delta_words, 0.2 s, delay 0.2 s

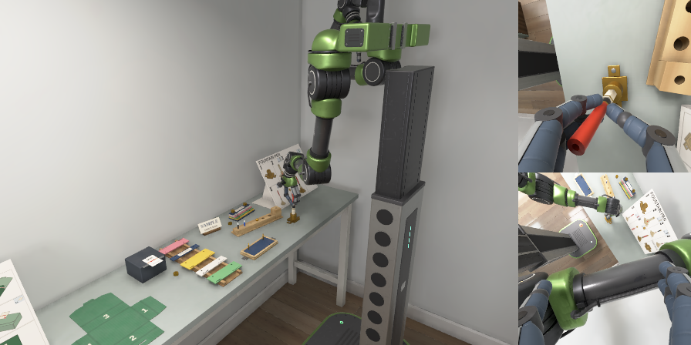R 399 94 1716, -12 99 0, -39 -5 92, 126, tips 0 -75 146, 12 74 147, -12 74 147. L 153 803 1711, 16 97 -20, -63 26 73, 2, tips 0 10 145, 12 -11 146, -12 -8 146. Base. Camera 1723, -1 35 94, 100 3 0

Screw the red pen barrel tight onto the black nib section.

R right 1 L right 1 away 1 tipaway 1 cw 19 close 2t500492497i500505498m500504498
